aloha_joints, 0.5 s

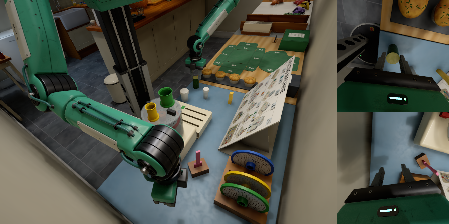R joints 29 17 -32 72 28 -90 -22, 620 -225 171, 0 0 -100, -70 71 0, 50. L joints 30 58 -117 115 8 -53 32, 137 303 75, 0 0 -100, 92 38 0, 39. Torso joints 945. Base. Camera 778 -278 628, -64 34 -69, 58 81 -13
[0.530, 1.013, -2.050, 2.007, 0.138, -0.923, 0.554, 0.36, 0.506, 0.303, -0.554, 1.260, 0.493, -1.574, -0.380, 0.46, 0.945, 0.000, 0.000, 0.000]

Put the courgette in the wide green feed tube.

[0.536, 1.021, -2.049, 2.027, 0.144, -0.933, 0.548, 0.31, 0.506, 0.303, -0.554, 1.260, 0.493, -1.574, -0.380, 0.46, 0.945, 0.000, 0.000, 0.000]
